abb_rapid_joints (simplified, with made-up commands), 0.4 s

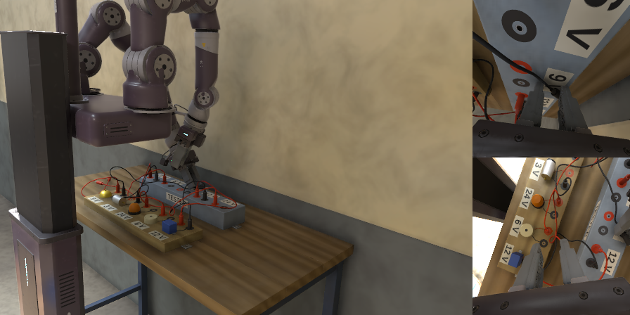R joints -4 0 69 109 59 24 5, 219 -100 1026, -20 33 -92, 86 51 0, 27. L joints -12 33 94 37 83 35 -152, 369 -4 898, 5 -59 -81, 100 9 0, 25. Torso joints 894. Base. Camera -512 -1049 1348, 70 67 -25, 70 -71 5
T_ROB_R: MoveAbsJ [-4.2,-0.1,68.9,109.3,59.3,23.9,4.7], v10, fine, tool0;
T_ROB_R: g_MoveTo 27.5;
T_ROB_L: MoveAbsJ [-11.6,32.7,93.9,36.8,83.3,34.8,-151.6], v10, fine, tool0;
T_ROB_L: g_MoveTo 24.7;
Set_torso [894.2];
Set_base [0.0,0.0,0.0];

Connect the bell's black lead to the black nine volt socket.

T_ROB_R: MoveAbsJ [-4.1,0.0,68.9,109.2,59.3,23.9,4.7], v10, fine, tool0;
T_ROB_L: MoveAbsJ [-16.6,28.1,96.8,39.2,94.2,26.9,-148.5], v50, fine, tool0;
